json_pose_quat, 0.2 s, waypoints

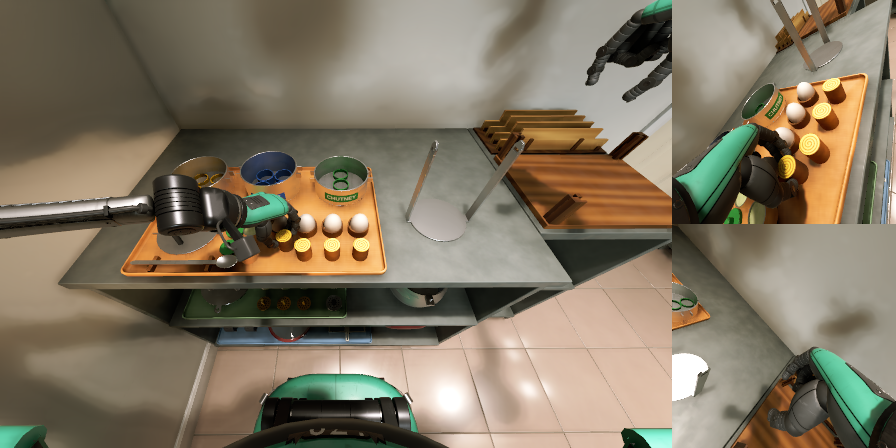R 556 -447 1099, 0 0 -100, 97 26 0, 29, tips 15 16 124, 15 77 125, 6 43 74, -10 40 66, -22 39 59. L 437 115 844, 7 -4 -100, -76 64 -8, 31, tips 15 -23 124, 24 -70 125, 6 -68 125, -10 -40 66, -21 -39 59. Base. Head 0 42. Camera 157 0 1244, 62 0 -79, 0 -100 0
{"right": {"position": [0.556, -0.447, 1.099], "rotation": [0.000, -0.608, -0.794, 0.001], "gripper": 0.029, "thumb": [0.015, 0.016, 0.124], "index": [0.015, 0.077, 0.125], "middle": [0.006, 0.043, 0.074], "ring": [-0.010, 0.040, 0.066], "little": [-0.022, 0.039, 0.059]}, "left": {"position": [0.437, 0.115, 0.844], "rotation": [0.022, -0.422, 0.905, -0.035], "gripper": 0.031, "thumb": [0.015, -0.023, 0.124], "index": [0.024, -0.070, 0.125], "middle": [0.006, -0.068, 0.125], "ring": [-0.010, -0.040, 0.066], "little": [-0.021, -0.039, 0.059]}, "base": [0.000, 0.000, 0.000], "head": [-0.001, 0.732]}

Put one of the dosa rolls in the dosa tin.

{"right": {"middle": [0.006, 0.043, 0.075], "little": [-0.021, 0.039, 0.059]}, "left": {"gripper": 0.015, "thumb": [0.015, -0.028, 0.123], "index": [0.024, -0.069, 0.125], "middle": [0.006, -0.067, 0.124], "ring": [-0.010, -0.040, 0.063], "little": [-0.021, -0.039, 0.057]}}
